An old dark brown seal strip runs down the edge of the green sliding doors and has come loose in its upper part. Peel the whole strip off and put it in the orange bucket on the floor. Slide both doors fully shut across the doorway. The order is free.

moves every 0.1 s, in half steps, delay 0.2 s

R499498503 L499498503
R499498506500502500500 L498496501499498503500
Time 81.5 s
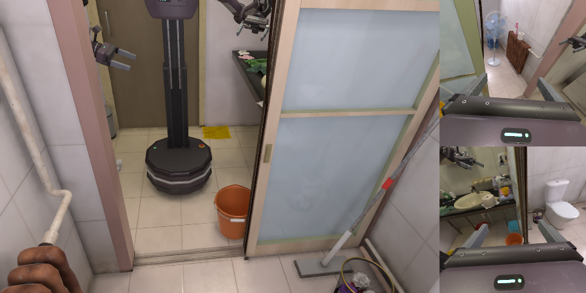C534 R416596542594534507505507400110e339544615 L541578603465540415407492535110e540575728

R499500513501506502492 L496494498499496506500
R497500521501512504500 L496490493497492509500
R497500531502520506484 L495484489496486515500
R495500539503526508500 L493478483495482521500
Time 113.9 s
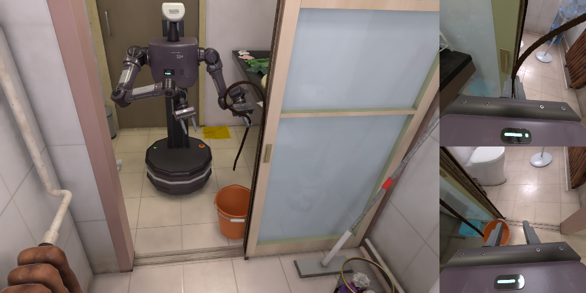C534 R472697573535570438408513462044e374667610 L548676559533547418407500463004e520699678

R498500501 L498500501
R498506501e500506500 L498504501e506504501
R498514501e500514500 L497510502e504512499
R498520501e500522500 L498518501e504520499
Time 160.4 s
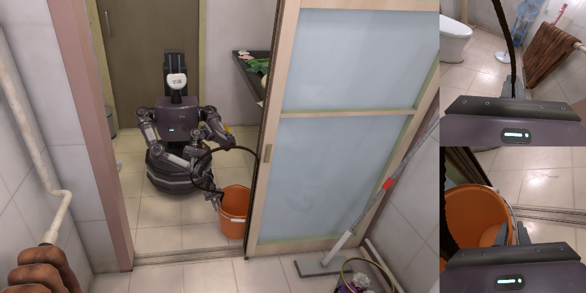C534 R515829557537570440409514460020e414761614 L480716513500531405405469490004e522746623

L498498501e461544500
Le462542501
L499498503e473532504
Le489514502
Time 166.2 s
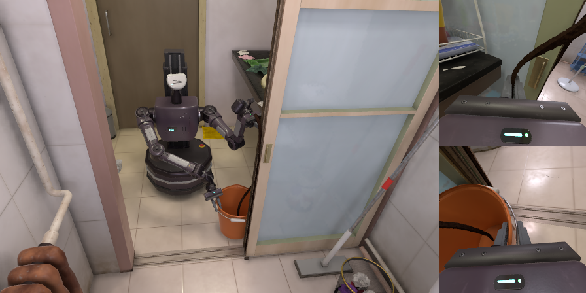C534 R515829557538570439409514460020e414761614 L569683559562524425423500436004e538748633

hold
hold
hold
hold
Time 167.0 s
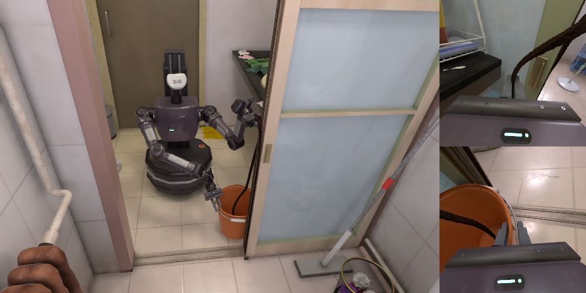C534 R515829557538570439409514460020e414761614 L569683560562524425423500436004e538748633

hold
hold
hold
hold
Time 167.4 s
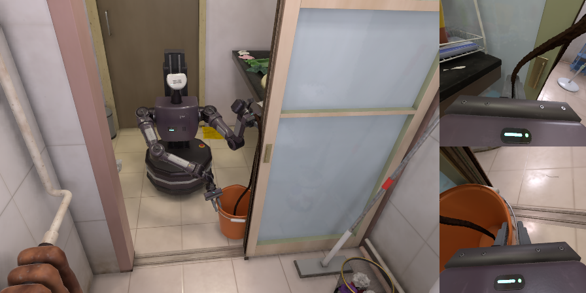C534 R515829557538570439409514460020e414761614 L569683560562524425423500436004e538748633

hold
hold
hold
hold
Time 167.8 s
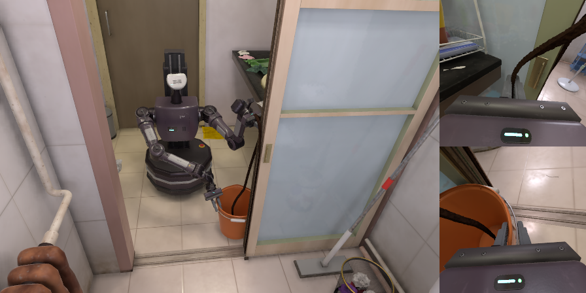C534 R515829557538570439409514460020e414761614 L569683560562524425423500436004e538748633

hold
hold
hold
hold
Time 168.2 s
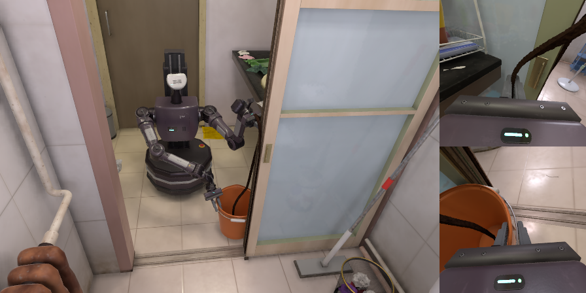C534 R515829557538570439409514460020e414761614 L569683560562524425423500436004e538748633

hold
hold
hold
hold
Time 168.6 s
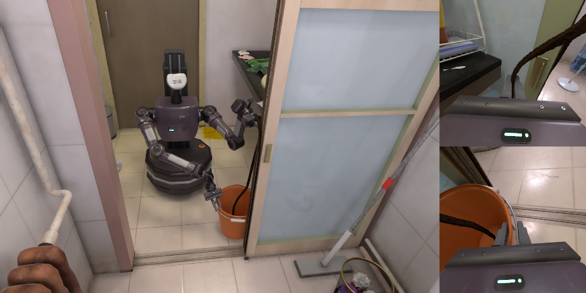C534 R515829557538570439409514460020e414761614 L569683560562524425423500436004e538748633

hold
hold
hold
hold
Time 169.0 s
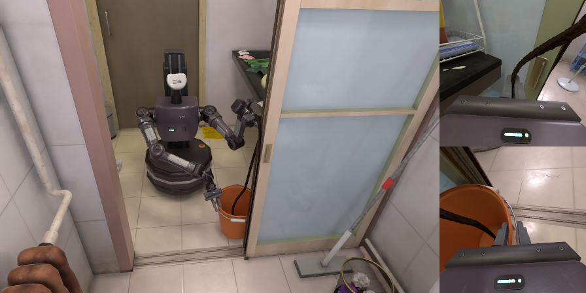C534 R515829557538570439409514460020e414761614 L569683560562524425423500436004e538748633

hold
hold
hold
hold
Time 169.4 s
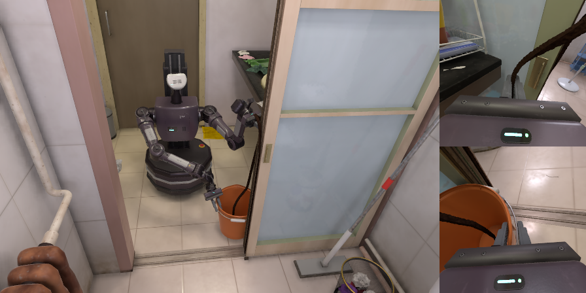C534 R515829557538570439409514460020e414761614 L569683560562524425423500436004e538748633

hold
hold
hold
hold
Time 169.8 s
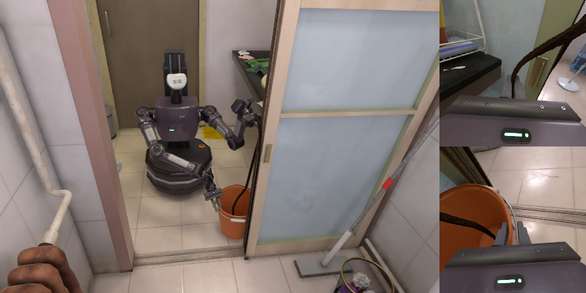C534 R515829557538570439409514460020e414761614 L569683560562524425423500436004e538748633

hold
L497508502500500500500
L492518503500502500500
L488536503500504500500
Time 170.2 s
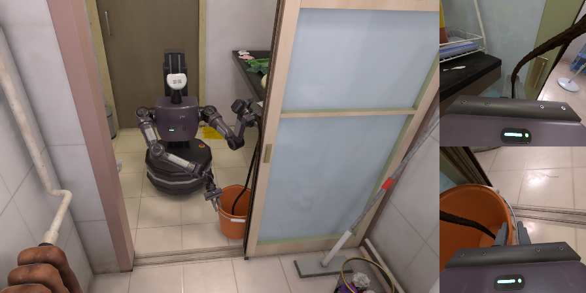C534 R515829557538570439409514460020e414761614 L569683560562524425423500436004e538749633

L483552504501506502500
L481566503501508502500
L479574505503508501500
L479578505503508501500
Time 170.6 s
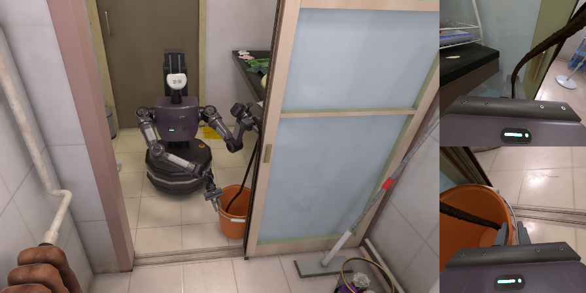C534 R515829558538570440409514460020e414761614 L566693560559525423420500440004e535759635

L476580504501510502500
L478580503501510502500
L479578505503510501500
L481576503504510502500
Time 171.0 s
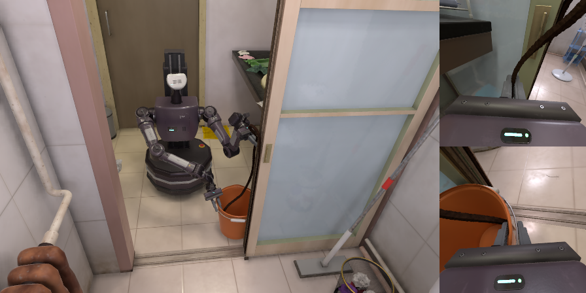C534 R515829558538570440410514460020e414761614 L562711561553526419416500445004e532774643

L482576502505508504500
L487574502507508503500
L489572502507508503500e490534546
L489570502508508504500e486532541
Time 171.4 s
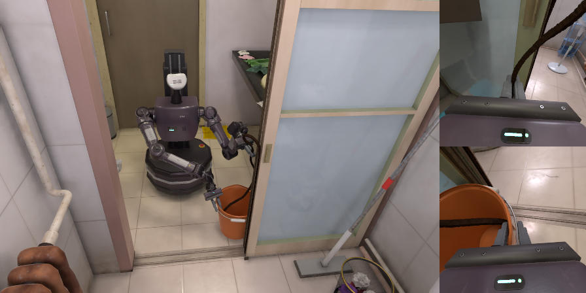C534 R515829558538570440410514460020e414761614 L558728561547529417413500451004e532783654

L488570501509508503500
L491570501509508503500
L491572501509508503500
L491570501508508504500
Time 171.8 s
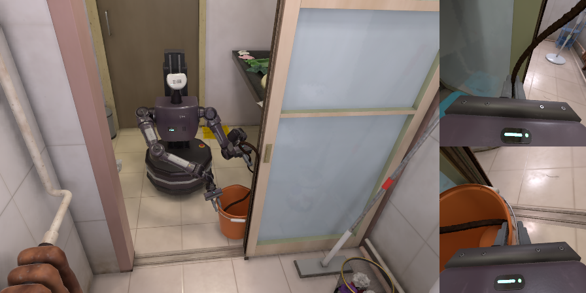C534 R515829557538570440410514460020e414761614 L556744561541536416410501456004e530789663

L491570501509508506500e491518537
L492570503511508505500e489516534
L489570502509508503500e499512537
L489570502509508503500e504508538
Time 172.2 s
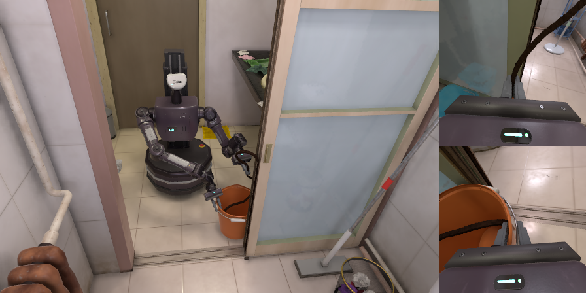C534 R515829557538570440410514460020e414761614 L554761561535543417408501461004e530793672

L491570501509508503500e502508535
L492562503508508504500e500506529
L492554503507506503500e500504524
L494536502504504502500
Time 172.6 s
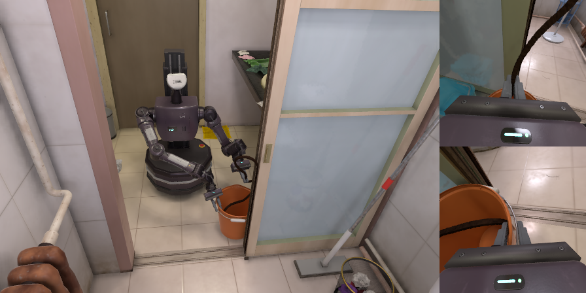C534 R515829557538570440410514460020e414761614 L553776562529550418406501467004e530794680

L496520501
L498510501501502502500
hold
hold
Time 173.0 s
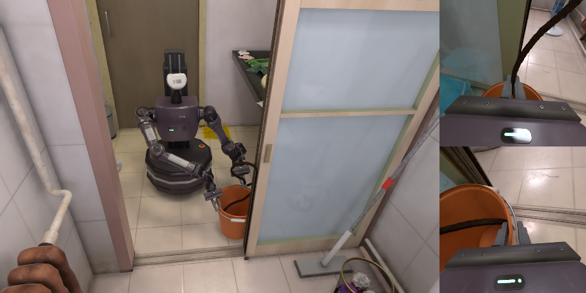C534 R515829557538570440410514460020e414761614 L552784562527552419405500469004e530795683

L498496501500500500500
hold
hold
hold
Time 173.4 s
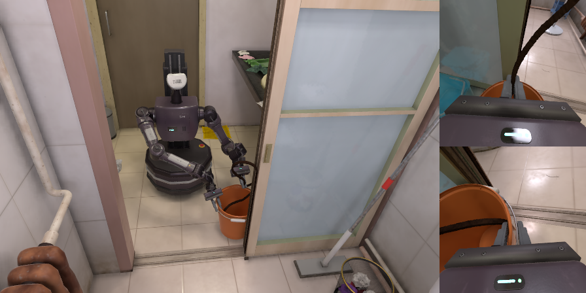C534 R515829557538570440410514460020e414761614 L552784562526553419405500469004e530795683

L498506501503502501500
L498518501506502501500
L497536502511504502500
L493552504517508503500
L492564506521510505500e487504480
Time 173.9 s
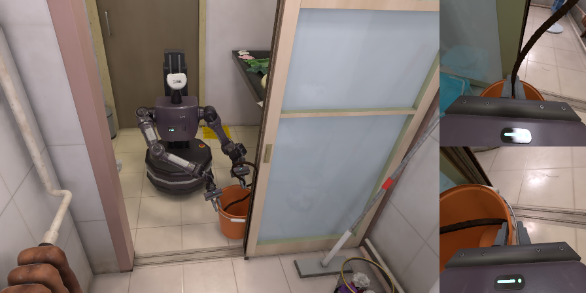C534 R515829558538570440410514460020e414761614 L551787562525556421405501470004e530795682

L492572506523510506500e486504476
L492576506525510505500e492500474
L493576507526512506500e496496476
L493574507524512508500e499494477
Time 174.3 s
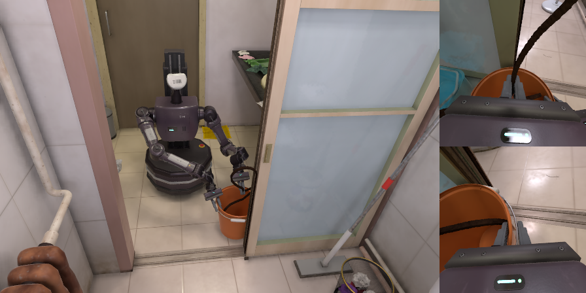C534 R515829558538570440410514460020e414761614 L550802563518569429403501477004e528795678

L493574507523510506500e501496480
L493572507522508504500e503496483
L494570509518508502500e504496488
L497566509516508502500e506496494
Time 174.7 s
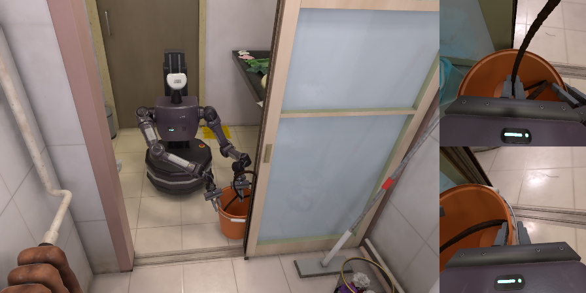C534 R515829558538570440410514460020e414761614 L549819565509581442401500485004e528794674

L498566508516508502500e506494494
L498564508514506500500e506494494
L497564509514506500500e504496492
L498564508513506501500e505494489
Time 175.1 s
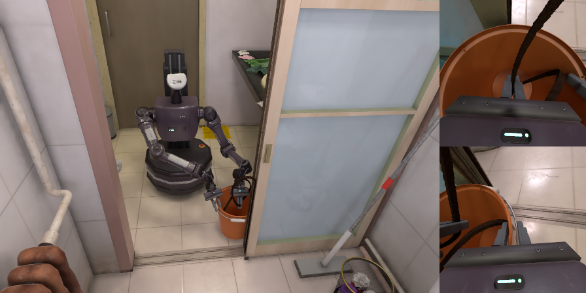C534 R515829557538570440410514460020e414761614 L548835566505588453400501491004e529793673

L498564508513506501500e504492485
L498562508514506500500e503492483
L498562508514506500500e503492479
L498556508513506501500e500494478
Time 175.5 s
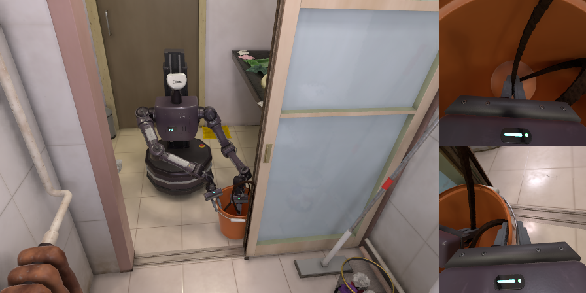C534 R515829557538570440410514460020e414761614 L548850568503593462400501495004e530792670

L498548508510506500500
L499532506507504500500
L499520503504502499500
hold
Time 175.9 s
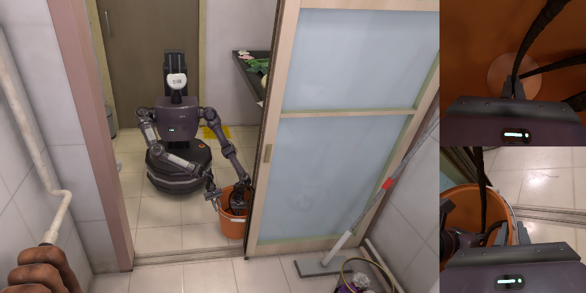C534 R515829557538570440410514460020e414761614 L547862570500596471400500500004e530791666

hold
hold
hold
hold
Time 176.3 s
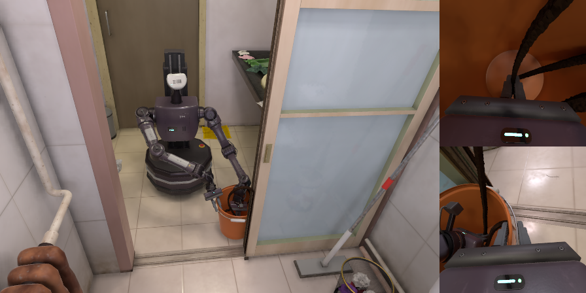C534 R515829557538570440410514460020e414761614 L547863570500596472400500500004e530791666

hold
L502500499
hold
hold
hold
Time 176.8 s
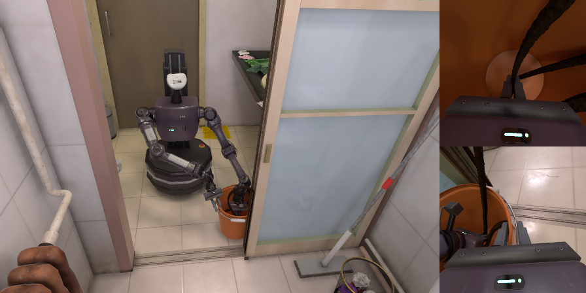C534 R515829557538570440410514460020e414761614 L548864570500596472400500500004e530790665

hold
L500498500500500500540
L500498500500500500540
L498498501502500499540
L498498501502500499540
L500498500500500500540
L500498500500500500540
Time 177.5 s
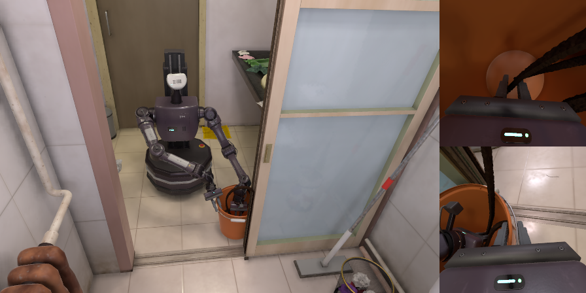C534 R515829557538570440410514460020e414761614 L548864570500596472400500500033e530790665

L500496500500500500540
L498496501500500500540
L500498500500500500539
hold
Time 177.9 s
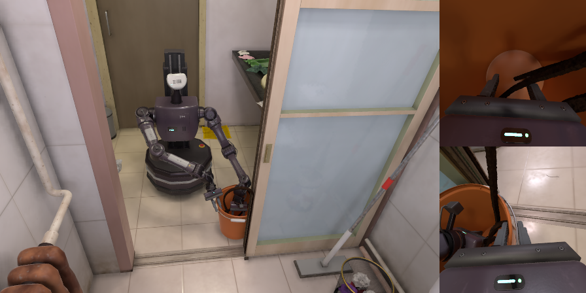C534 R515829557538570440410514460020e414761614 L548863570500596472400500500073e530790665

hold
hold
hold
hold
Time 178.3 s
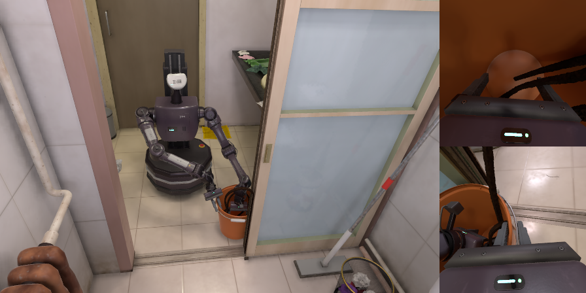C534 R515829557538570440410514460020e414761614 L548864570500596473400500501105e530790665

hold
hold
hold
hold
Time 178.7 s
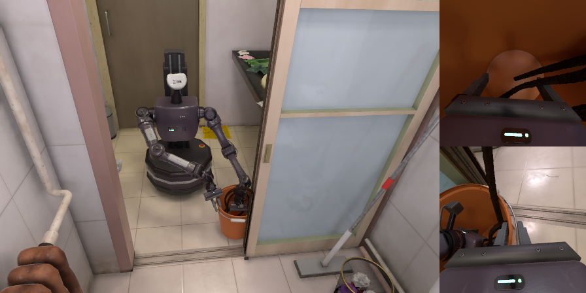C534 R515829557538570440410514460020e414761614 L548864569500596473400500501105e530790665

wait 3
L499496506500502500500
L499494513502506499500
L497492521502512499500
L495488528503518501500
L496478529504518499500
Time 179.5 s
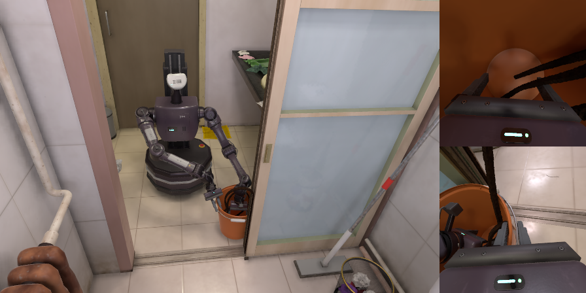C534 R515829557538570440410514460020e414761614 L547863572499596473400501505105e531790667

L498466526504516499500
L501452519502510499500
L503440512500504500500e499498496
L503434508e497498488
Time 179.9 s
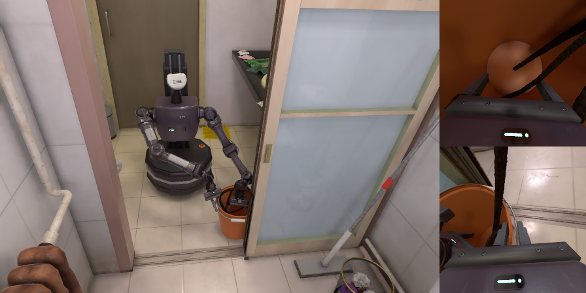C534 R515829557538570440410514460020e414761614 L547856577497597476401501517105e533790669

L502428503498500501500e510488486
L503422501493500500500e551464504
L503418501488498501500e578446522
L499416503485498503500e570448532
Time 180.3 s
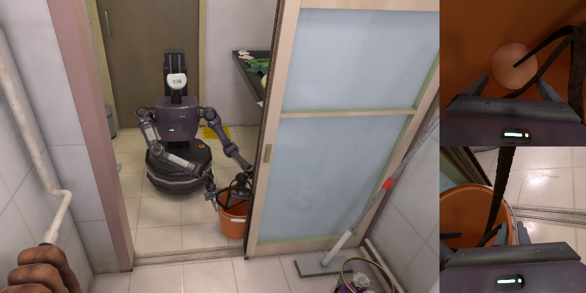C534 R515829557538570440410514460020e414761614 L548840578496596473401501517105e537787668

L497412502482498505500e559452537
L497410499479498505500e555450542
L497410499479496505500e554444543
L497418499481498503500e547442541
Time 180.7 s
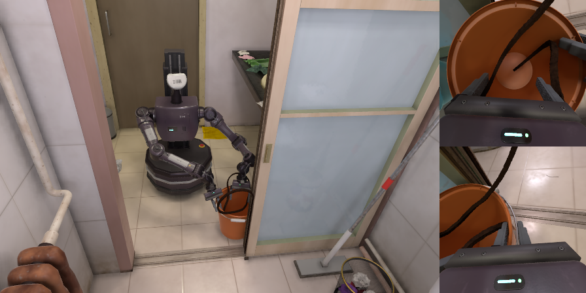C534 R515829557538570439409514460020e414761614 L548822578495592460401501515105e552775677

L497430499482498502500e536446536
L498450501488498503500e525460526
L498468501492500503500e515476514
L500484500e506490506
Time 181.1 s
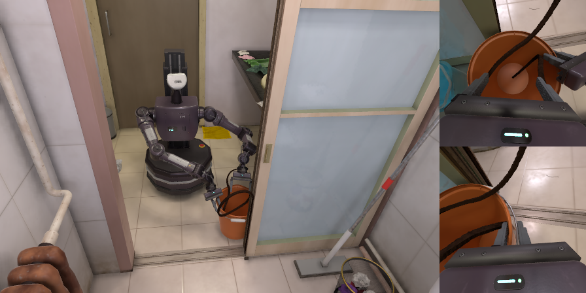C534 R515829557538570439410514460020e414761614 L548807578494586449401501512105e560764685

L500492500
hold
hold
hold
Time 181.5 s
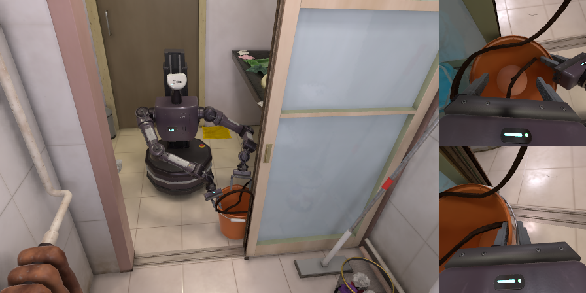C534 R515829557538570440409514460020e414761614 L548805578493585448401500513105e561762685

hold
hold
hold
hold
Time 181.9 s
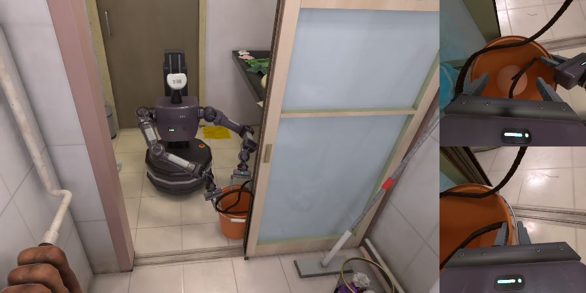C534 R515829557538570440409514460020e414761614 L548805578494585448401500513105e561762685

hold
L505496504501496497497
L514494507503494493489e508482502
L527490515506488491500e514466500
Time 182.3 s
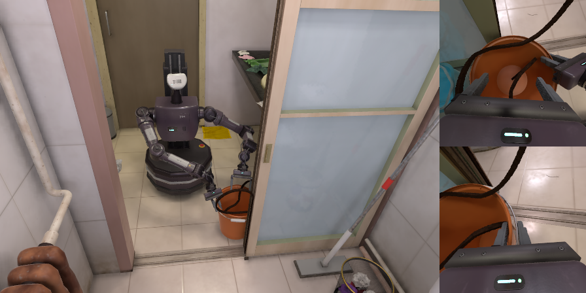C534 R515829557538570440409514460020e414761614 L548805578495585448401501511105e561762685

L539486522510482486480e517460496
L548486528512478482500e515454490
L555484531514476478488e513458487
L558480533514476478500e507464478
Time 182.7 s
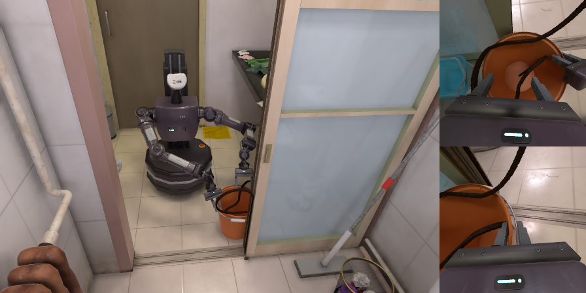C534 R515829557538570440409514460020e414761614 L556803583510588454401510499083e565753685

L557482531515476480491e507466478
L547486526513480484500e507458478
L537490519510484486500e507454481
L534492518508486487495e504456485
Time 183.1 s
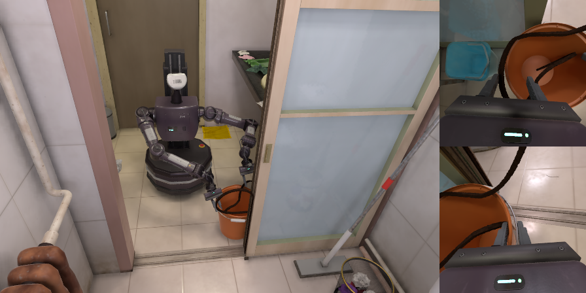C534 R515829557538570440409514460020e414761614 L568800589530590467405526485061e567744682

L534500515507486488500e502474489
L536514510506488491500e499496488
L530530501506494494500e498504487
L524538493e498506489
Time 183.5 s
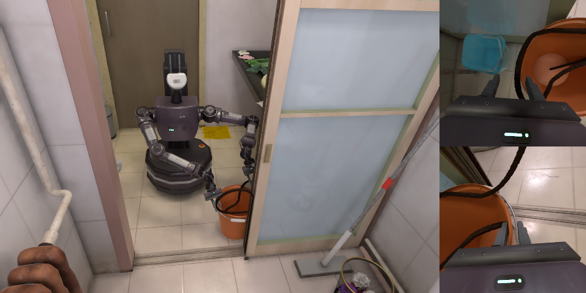C534 R515829557538570440409514460020e414761615 L577801592540588475409535476056e567738679

L520536491e497514495
L516534492e498514497
L511526495e497506492
L507514496e497504492
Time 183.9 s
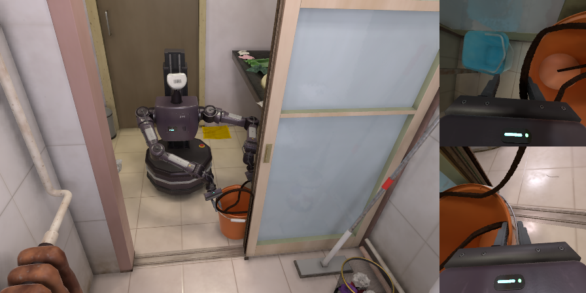C534 R515829557537570440409514460020e414761615 L582809590541588477410536476056e567740678

L503504498
hold
hold
hold
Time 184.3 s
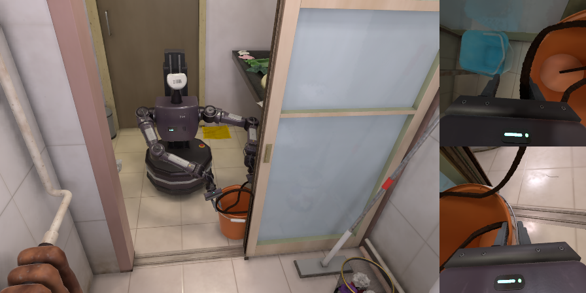C534 R515829557537570440409514460020e414761614 L583812589541588477410536476056e567740678

hold
L491490501500498500497
L483480504500498500491
L475470505
L471464507500500500488
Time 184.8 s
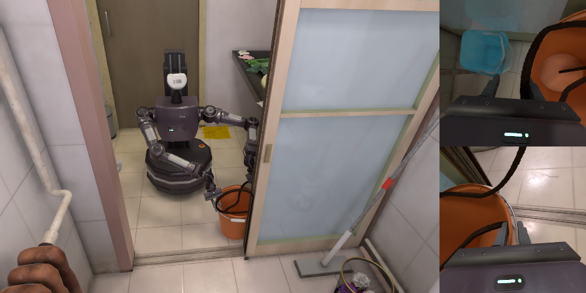C534 R515829557537570440409514460020e414761614 L581810590541588477410536476056e567740677

L473468506
L479478505
L488488503
hold
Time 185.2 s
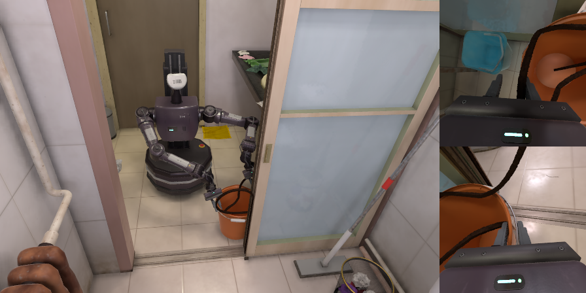C534 R515829557538570439410514460020e414761614 L575804591541588477410536476044e567739677

hold
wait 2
L498498501499500498460
L498498501499500498460
L498498501500500500460
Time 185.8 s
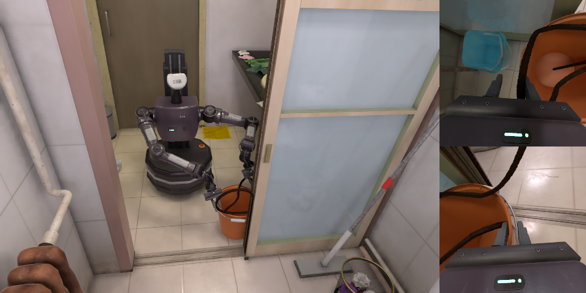C534 R515829557538570439409514460020e414761614 L575803591541588477410536475044e567739677

hold
L500496500500500500470
hold
hold
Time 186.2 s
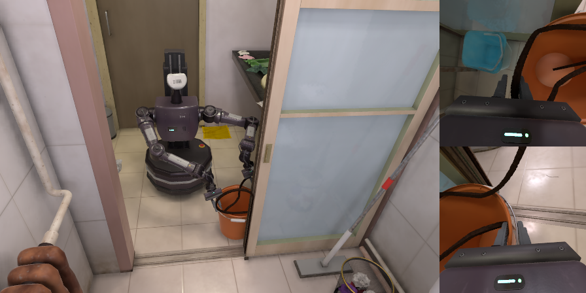C534 R515829557538570439410514460020e414761614 L575804591542588477410536475010e567739677

hold
hold
hold
hold
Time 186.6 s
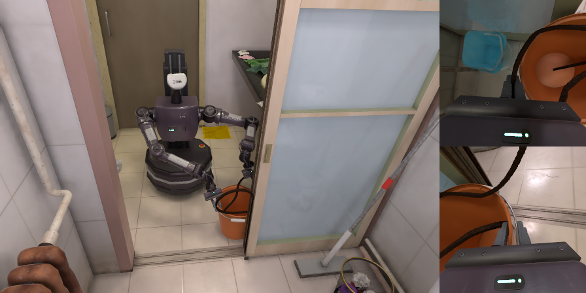C534 R515829557538570439410514460020e414761614 L575803591542588477410536475004e567739677

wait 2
L492502496
L488508489501500502500e495496479
L479516480504496502500e493492461
L471522469504494502500e487502449
L464530461505494504500e480510439
L461538461505494504500e475510435
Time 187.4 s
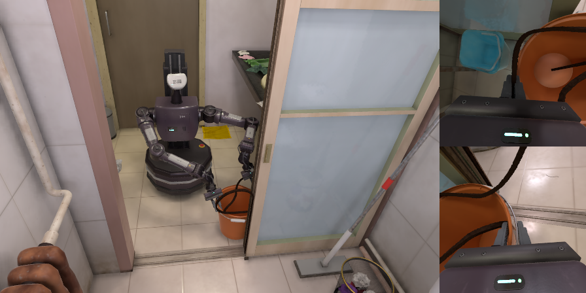C534 R515829557537570440409514460020e414761615 L572806587541589479410535474004e565739669

L466546465505494504500e476502439
L475552474e479502454
L486558483501498502500e484506470
L493568493e488516482
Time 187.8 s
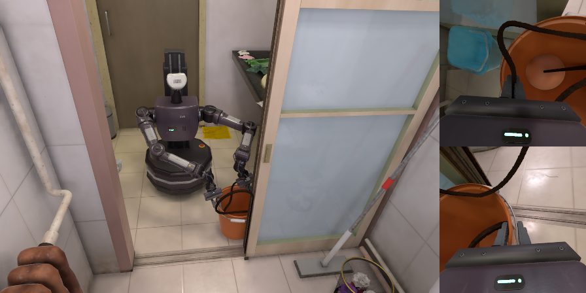C534 R515829557537570439409514460020e414761615 L564816579539591485410534472004e560739657

L498570497e489524488
L500572500e490524490
L500568500e488528489
L502564499e487532492
